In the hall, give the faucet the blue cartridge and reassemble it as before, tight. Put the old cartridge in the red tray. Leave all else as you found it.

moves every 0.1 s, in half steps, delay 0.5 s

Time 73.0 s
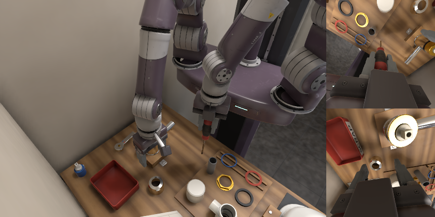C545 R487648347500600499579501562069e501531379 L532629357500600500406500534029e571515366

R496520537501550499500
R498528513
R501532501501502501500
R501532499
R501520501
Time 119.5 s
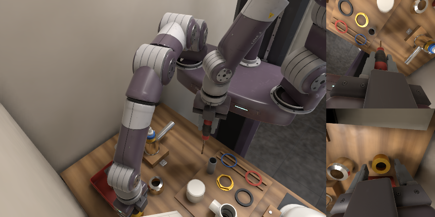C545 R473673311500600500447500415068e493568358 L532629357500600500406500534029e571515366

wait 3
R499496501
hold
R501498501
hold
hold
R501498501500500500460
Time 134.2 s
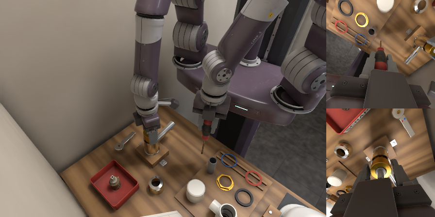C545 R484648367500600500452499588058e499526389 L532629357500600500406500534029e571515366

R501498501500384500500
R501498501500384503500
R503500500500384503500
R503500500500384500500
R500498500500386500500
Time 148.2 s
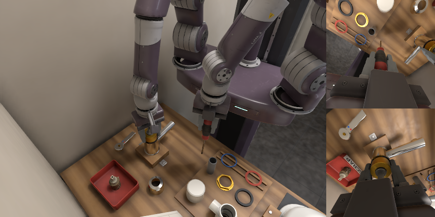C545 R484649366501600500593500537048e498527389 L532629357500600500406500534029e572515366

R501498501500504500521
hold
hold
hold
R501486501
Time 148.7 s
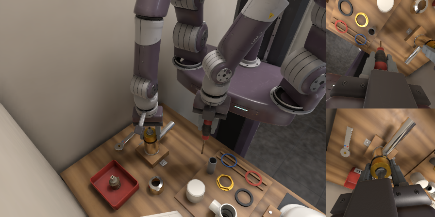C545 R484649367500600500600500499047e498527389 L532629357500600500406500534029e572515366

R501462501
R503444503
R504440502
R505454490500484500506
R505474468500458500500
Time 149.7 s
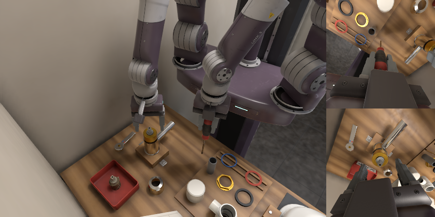C545 R485636365500600499600500507074e503519396 L532629357500600500406500534029e572515366

R509548448499432501500
R508548451500432500500
R508550451500434500500
R508552451497434500500
R508552451497434500500
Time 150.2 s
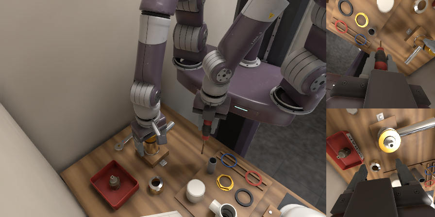C545 R487644350500600500576500565074e502526385 L532629357500600500406500534029e572515366

R505540462499448501500
R503516483499476501500
R501502499
hold
hold
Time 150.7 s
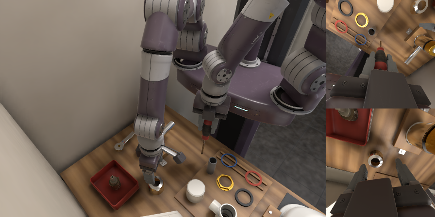C545 R488658336500600501522499598074e501540371 L532629357500600500406500534029e572515366

hold
R500514500
R500532500
R500548500499500499500
R500556500
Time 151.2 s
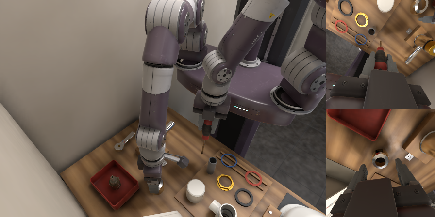C545 R489662332500600500505500600074e501546367 L532629357500600500406500534029e572515366

R501548501
R503532503
R503514503
hold
hold
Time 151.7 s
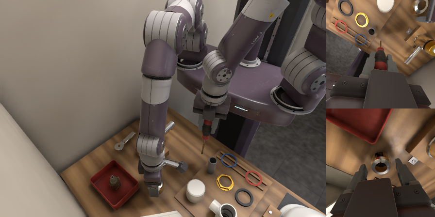C545 R489671332500600500505500600074e500551364 L532629357500600500406500534029e572515366

hold
R500498500500500500460
R500498500500500500460
R501498501500500500460
R501498501500500500490
R501492501500500500490
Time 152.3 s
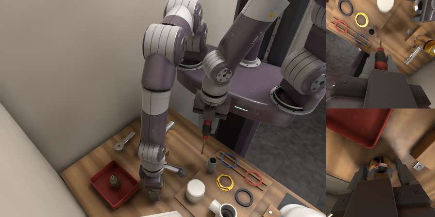C545 R489677332500600500505500600074e499557362 L532629357500600500406500534029e572515366

R501480501499500501490
R500454506499488501500
R500420511501466501500
R498400521503454500500
R498396532503452500500
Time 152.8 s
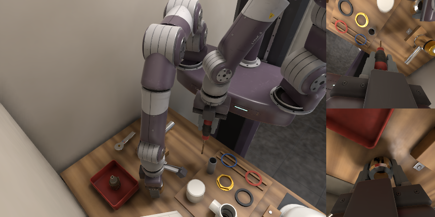C545 R489677332500600500505500600054e499557362 L532629357500600500406500534029e572515366

R497400547501452499500
R494410561503454500500
R491418572503456500500
R491428583503460500500
R489450593503464500500
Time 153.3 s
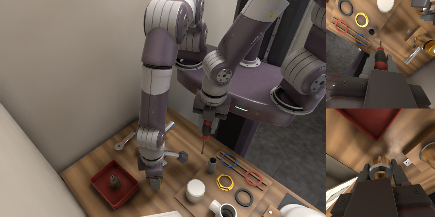C545 R488661334500600499484501599054e501544369 L532629357500600500406500534029e572515366

R489474602503466500500
R492490582503476500500
R496496540
R500498508501498501500
R500500500501498501500
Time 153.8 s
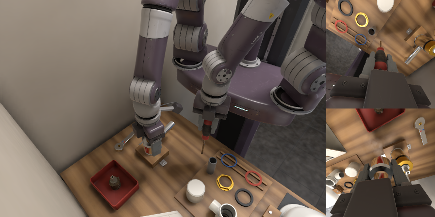C545 R486637351500600499444501583054e504523388 L532629357500600500406500534029e572515366

hold
R501498501
R501512501
R500540500
R500554500497500500500
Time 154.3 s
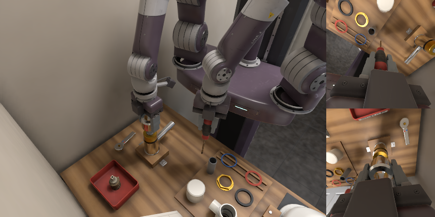C545 R485634367500600499430500572054e505518399 L532629357500600500406500534029e572515366

R500552500
R501542501
R503532500
R503524500
R501520501
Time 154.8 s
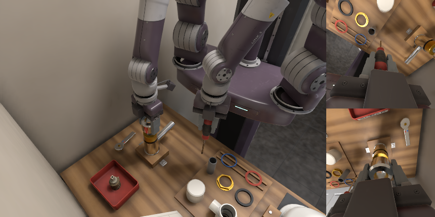C545 R484638367500600500430500571054e503520396 L532629357500600500406500534029e572515366

R501516501
R501518501
R501522501
hold
hold
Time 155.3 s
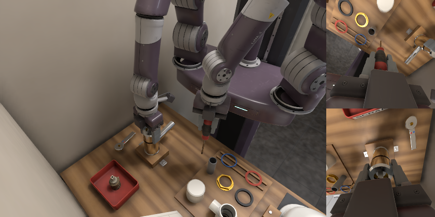C545 R484649366500600499430501571054e498527389 L532629357500600500406500534029e572515366

hold
R501504501
R501496501
hold
hold
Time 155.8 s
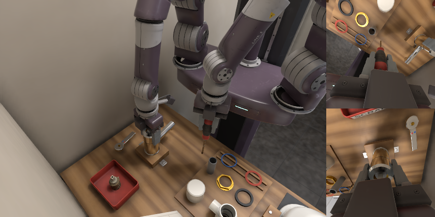C545 R484651366500600499430500571054e498529388 L532629357500600500406500534029e571515366

hold
hold
R501496501500500500521
hold
hold
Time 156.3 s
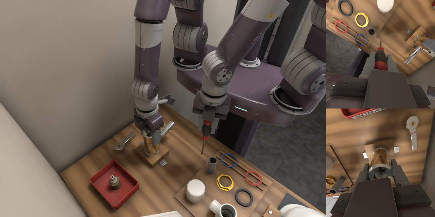C545 R484651366499600499430500571054e498528388 L531629357500600500406500534029e572515366

hold
R501494501
R501470501
R501446501
R503436503
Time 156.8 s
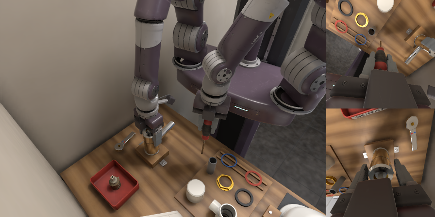C545 R484651366499600499430500571075e498528388 L532629357500600500406500534029e572515366

R497434503500500500484
R471438508
R442452511497498500500
R420488515496498501500
R415526517497498503500
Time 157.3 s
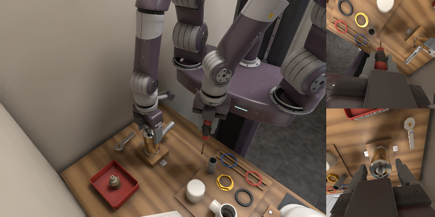C545 R484645367499600499430500571075e500524392 L531629357500600500406500534029e572515366

R420554515498496504500
R432572512498492504500
R445584511497486506500
R453590511498484507500
R462592509498482507500
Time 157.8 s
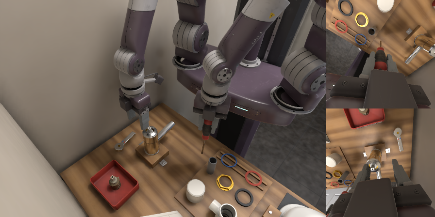C545 R473632369499600496429502571059e500518401 L532629357500600500406500534029e572515366

R469588508497480506500
R483554505497488506500
hold
R504502502
R504500502
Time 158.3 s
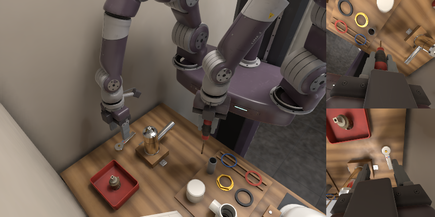C545 R455652372497600494423502564059e482532395 L531629357500600500406500534029e572515366

hold
hold
R504524502501500499500
R504546502
R503542500
